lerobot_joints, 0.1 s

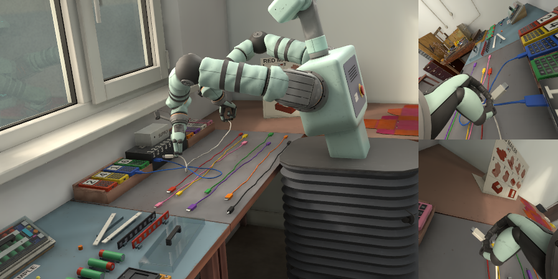R joints 116 44 -112 91 -113 118 -31, 512 -196 63, 11 -7 -99, -57 -82 0, 0, tips 14 32 91, 16 43 92, 5 39 52. L joints 115 46 -114 88 -114 116 -34, 528 227 56, 11 7 -99, 57 -82 1, 0, tips 14 -34 90, 16 -45 92, 6 -37 57. Torso joints 158. Base. Camera -238 1489 573, 43 -85 -30, -90 -42 -8
{"right_j1.pos": 115.9, "right_j2.pos": 43.5, "right_j3.pos": -112.1, "right_j4.pos": 91.0, "right_j5.pos": -112.7, "right_j6.pos": 118.4, "right_j7.pos": -30.5, "right_grip.pos": 0, "right_thumb_x.pos": 14.1, "right_thumb_y.pos": 31.6, "right_thumb_z.pos": 90.8, "right_index_x.pos": 15.9, "right_index_y.pos": 42.6, "right_index_z.pos": 92.1, "right_middle_x.pos": 5.4, "right_middle_y.pos": 38.7, "right_middle_z.pos": 51.6, "left_j1.pos": 114.9, "left_j2.pos": 45.9, "left_j3.pos": -114.2, "left_j4.pos": 88.5, "left_j5.pos": -113.9, "left_j6.pos": 116.4, "left_j7.pos": -34.4, "left_grip.pos": 0, "left_thumb_x.pos": 14.2, "left_thumb_y.pos": -33.6, "left_thumb_z.pos": 90.2, "left_index_x.pos": 15.8, "left_index_y.pos": -45.4, "left_index_z.pos": 92.1, "left_middle_x.pos": 5.6, "left_middle_y.pos": -36.6, "left_middle_z.pos": 57.5, "t1.pos": 157.6, "forward.pos": 0.0, "left.pos": 0.0, "turn_left.pos": 0.0}

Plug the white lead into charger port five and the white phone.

{"right_j1.pos": 117.7, "right_j2.pos": 46.1, "right_j3.pos": -114.0, "right_j4.pos": 96.3, "right_j5.pos": -115.7, "right_j6.pos": 115.4, "right_j7.pos": -34.7, "right_grip.pos": 0, "right_thumb_x.pos": 17.2, "right_thumb_y.pos": 47.5, "right_thumb_z.pos": 80.7, "right_index_x.pos": 20.0, "right_index_y.pos": 27.1, "right_index_z.pos": 80.0, "right_middle_x.pos": 5.5, "right_middle_y.pos": 38.8, "right_middle_z.pos": 51.7, "left_j1.pos": 116.3, "left_j2.pos": 41.8, "left_j3.pos": -113.7, "left_j4.pos": 89.4, "left_j5.pos": -115.3, "left_j6.pos": 114.9, "left_j7.pos": -36.8, "left_grip.pos": 0, "left_thumb_x.pos": 17.2, "left_thumb_y.pos": -49.6, "left_thumb_z.pos": 80.1, "left_index_x.pos": 18.8, "left_index_y.pos": -29.3, "left_index_z.pos": 81.0, "left_middle_x.pos": 5.6, "left_middle_y.pos": -36.6, "left_middle_z.pos": 56.9, "t1.pos": 157.6, "forward.pos": 0.0, "left.pos": 0.0, "turn_left.pos": 0.0}
